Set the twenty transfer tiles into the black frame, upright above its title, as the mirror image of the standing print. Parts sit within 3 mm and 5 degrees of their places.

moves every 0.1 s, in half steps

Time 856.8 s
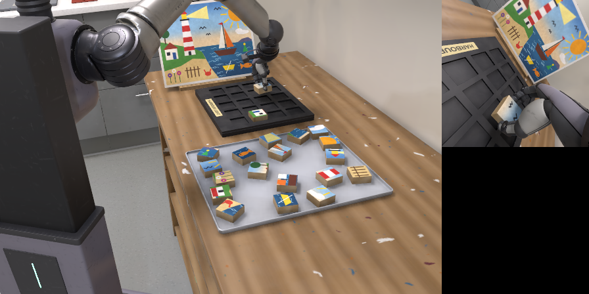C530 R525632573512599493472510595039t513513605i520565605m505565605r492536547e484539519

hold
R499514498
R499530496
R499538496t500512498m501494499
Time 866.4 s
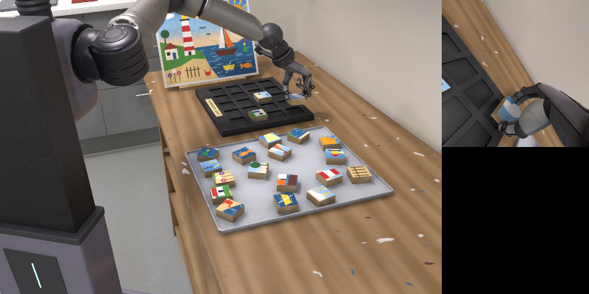C530 R547632549493599488595510528039t513513605i520565605m505565606r492536547e463553534

R499500498t501511498i500495499
R498516497
R499530498499500498500t501514498i500494499m500493498
R497536499t501518497i499492499m500492498
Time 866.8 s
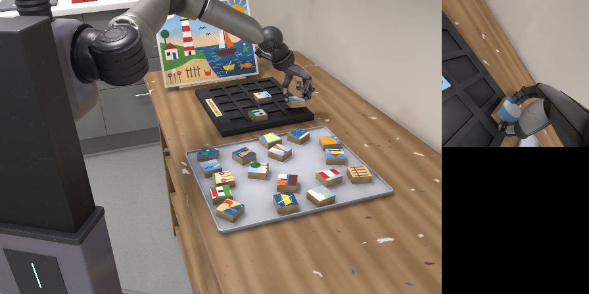C530 R548635549494599488596510528039t513512604i520564605m505564605r492536547e463554534

R497532499t501520497i499491499m500491498
R498520501
R499510503t501518497
R501504504503500498500t501516497i499492499m499491498
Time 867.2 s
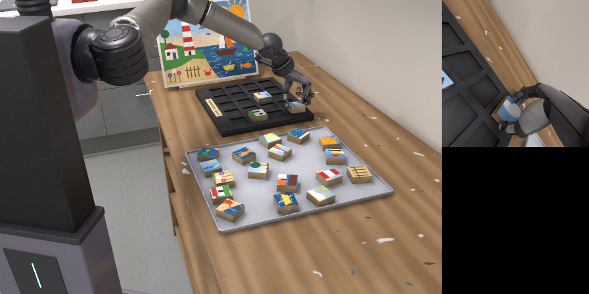C530 R548638549494599487596509528039t513513605i520565605m506565605r492536547e464557535

R502502506507498496500t501514498i499493499m499493498
R498504501516498492500t501512498i499494499
R497506495523498488500t501511498i500495499m500494498e527458483
R496506493520500490500t501513498m500495499
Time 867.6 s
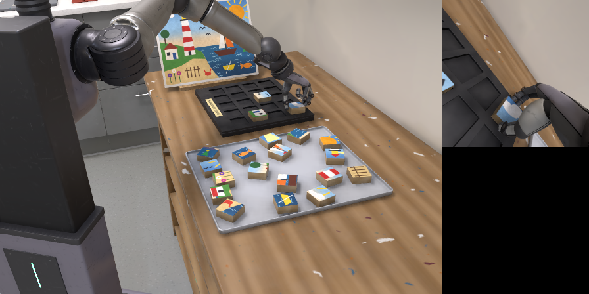C530 R548639550499600496595502530040t512511604i520564605m505563605r492536547e466553533

R496504493t502517497i500495499m500494499
Rt502521496i499493499m500493498
Rm500492498
Rt501519497
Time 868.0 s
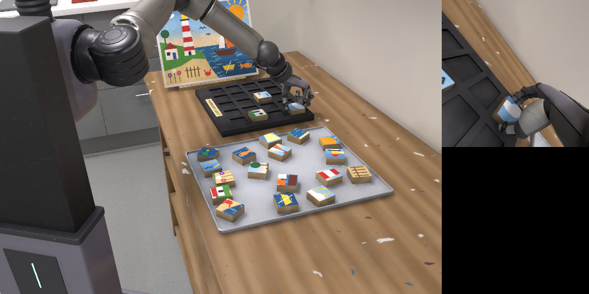C530 R548640549500600499596500529039t513512604i519564605m505564605r492536547e467551532

Rt501518497
R499498498e513486491
Rt501516497i500493499m500493498e534464475
Re553450461
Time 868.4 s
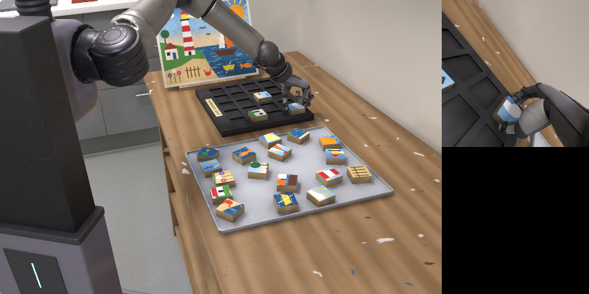C530 R548640549500600499596500529039t513512604i520564605m505564605r492536547e469549531

Rt501515498m500493499e557450456
Re549462461
Re535474470
Rt501513498i499495499m500494498e523484480
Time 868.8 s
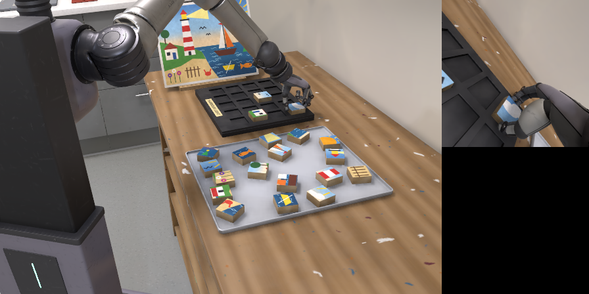C530 R548640549500600499596500529039t513512604i520564605m505564606r492536547e477542525

R496498498t500506500i500498500m500498500
R493498497t500499500i500501500m500501500e501496497
R493496497t500498500i500502500m500502500e497496499
R493490497t500497500i500503500m500503500e499492496
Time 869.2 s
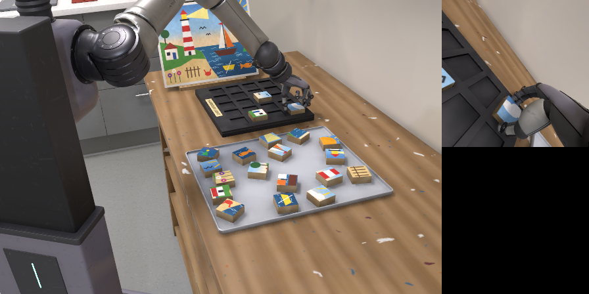C530 R547640549500600499596500529043t513510604i520566605m505566606r492536547e478541524

R496476498t500496500i500504500m500504500
R498462497t500497500i500504500m500505500r500499503
R502452484501508497500i500503500r500498505
R505448468503518493500i500502500r500498506
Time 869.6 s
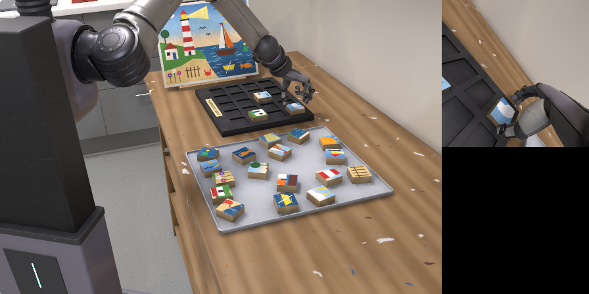C530 R548634548501600499596499528051t513507605i520570605m506571606r492534551e479536521

R514454434503538486500
R524460401503560479500r500500503
R534470368501578476500r500500502
R542478351499590472500
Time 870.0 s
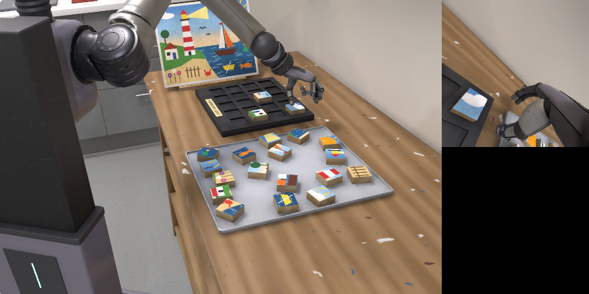C530 R552628532511599499599489495052t513507604i520571605m506571606r492534555e470536525

R544486340497594478500t500501500r500500501
R545492337496596483500
R545496335497598492500
R547498334500598500500
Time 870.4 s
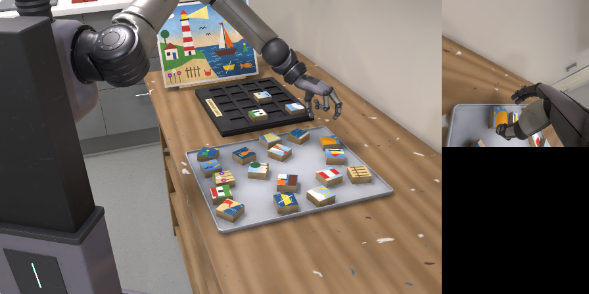C530 R559627509517598490585480451051t513507604i520571605m506571606r492534555e476538524

R548502335506598506500e620494405
R547506334512598511500
R546514339519594511500
R542520344525588512500
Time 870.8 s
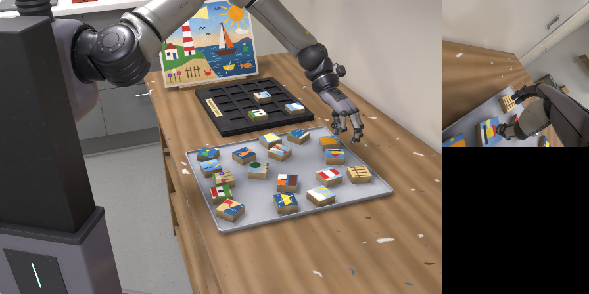C530 R567628482507599489547487413051t513508604i520571605m506571606r492534555e495538507

R533526371523572509500
R522530405518554505500
R512524445511532502500
R504514473
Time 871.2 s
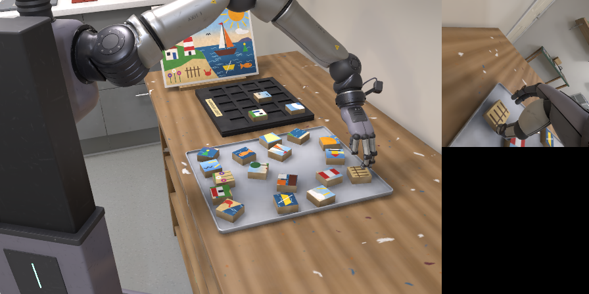C530 R572633464500600500513500401051t513508604i520571605m506571606r492534555e507543492

hold
R499500498500502500500
hold
hold
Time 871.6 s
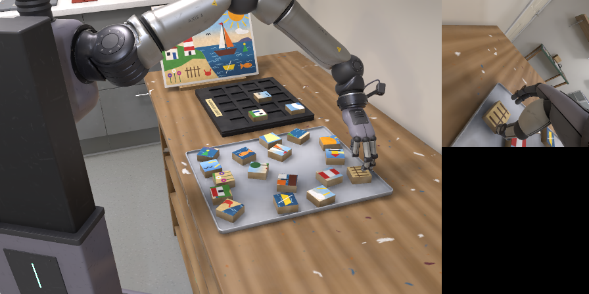C530 R572634464500600500512500401051t513508604i520571605m506571606r492534555e507545490

hold
R498516501500504500500
R498532501500508500500
R498542501500508500500
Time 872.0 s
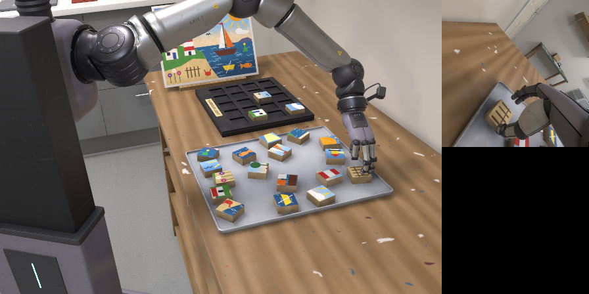C530 R572636464500600500510500401051t513508604i520571605m506571606r492534555e508547490

R499540503
R498530501
R498518501
hold
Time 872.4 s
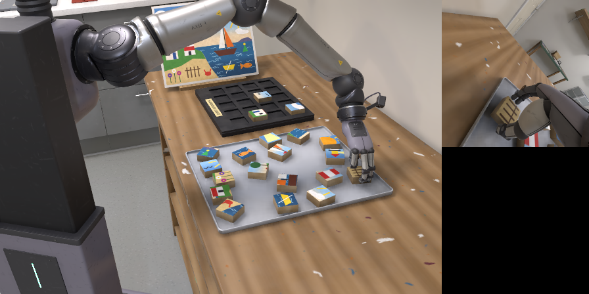C530 R572642464500600500508500400051t513508604i520571605m506571606r492534555e510551491

R497504499
hold
hold
hold
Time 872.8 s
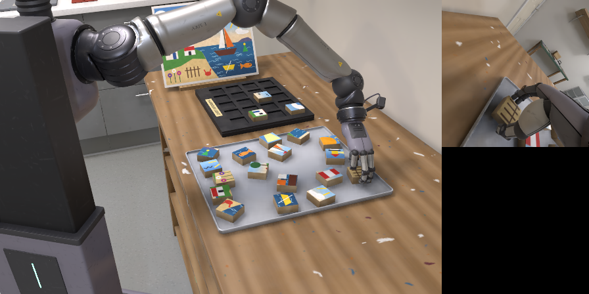C530 R572642464500600500508500400051t513508604i520571605m506571606r492534555e510552491

hold
hold
hold
R497498502
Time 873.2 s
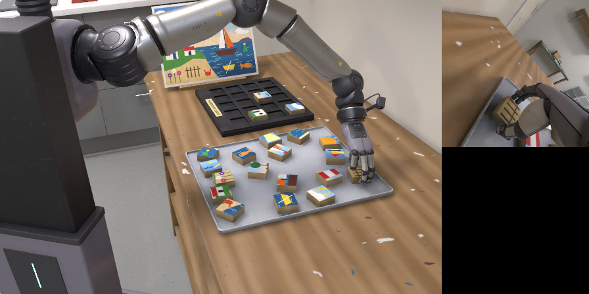C530 R572642464500600500508500400051t513508604i520571605m506571606r492534555e510552491

hold
hold
R498498501
hold
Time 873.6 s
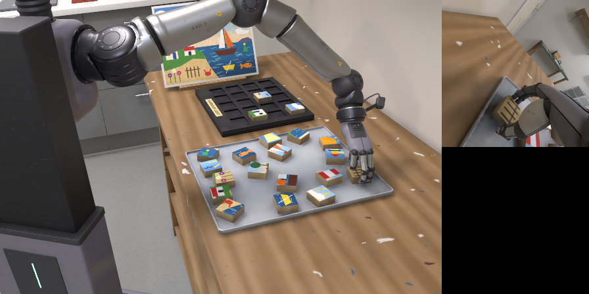C530 R572642464500600500508500400051t513508604i520571605m506571606r492534555e510552491

hold
hold
Rt500505500i500495500m500495500
R497500499
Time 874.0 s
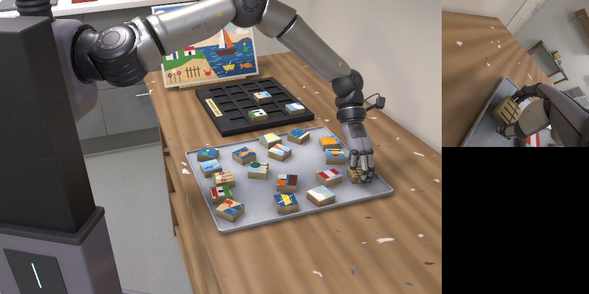C530 R572642464500600500508500400046t513510605i520569605m506569606r492534555e510552491

Rt500505500i500495500m500495500
Rt500504500i500496500m500496500
R498496501t501515498i499492499m500492498r500500499
R498488501t502531491i498485497m499485495r500500497
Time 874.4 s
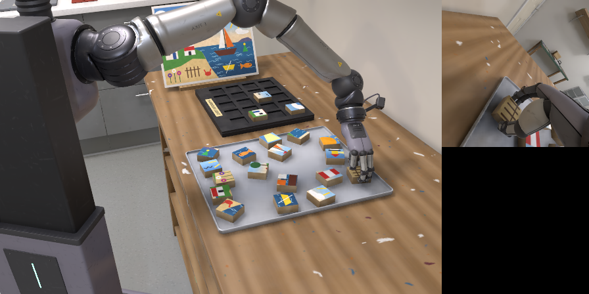C530 R572642464500600500508500400040t513512605i520565605m506565606r492534555e510552491

R498472501t504540485i498481495m499481493e498482494
R497454502t503534489i499483497m499484495e492468495
R491442508500490500500t502530491i499484497r500500498e482450502
R480438520500478500500t501524494i499487498m500487497r500500498e473438513
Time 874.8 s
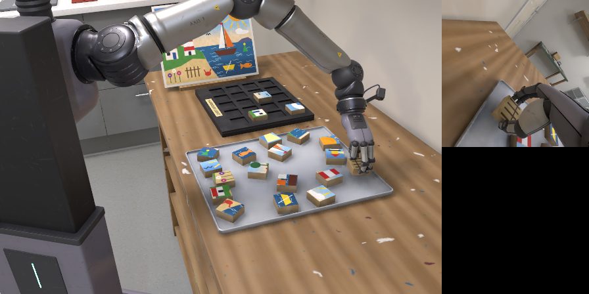C530 R572636465500600501511501401038t513514605i520565605m505565605r492534552e508547490

R462444541500454500500t501517497i499490499m500491498r500500498e455422529
R447456561499432503500t501512498i500493499m500493498r500500498e439416542
R434470579499412503500t500509499i500494500m500494499r500500498e429420549
R426482588501402504500t500507499i500496499m500496499r500501498e425432553
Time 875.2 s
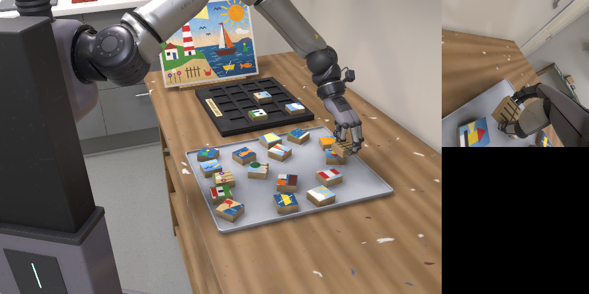C530 R564629475499600500547500412040t513513605i520565606m505565605r492534549e500534496

R421490592501398504500t500506499e423446557
R420496593501396504500t500508499
R420498593499396506500t501512499i499495500m500495499r500501500
R421500594499396506500t501518497i499492499m500492498
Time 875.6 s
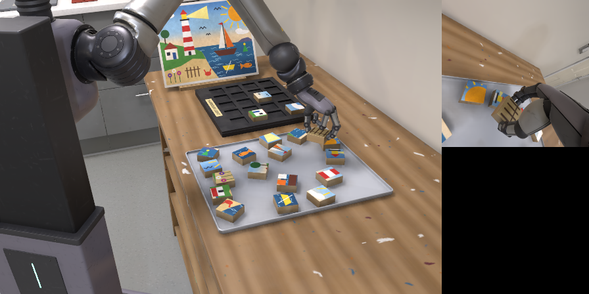C530 R553628488497600499584501446040t512512605i520565605m505565605r492535548e486527507

R421500594499396506500t502522496i499490499m500490498r500501499
R419500596499396506500t501520496
R419498596499396506500t501518497m499491498
R419498596498396504500t501516497i499492499m499492498e422526556
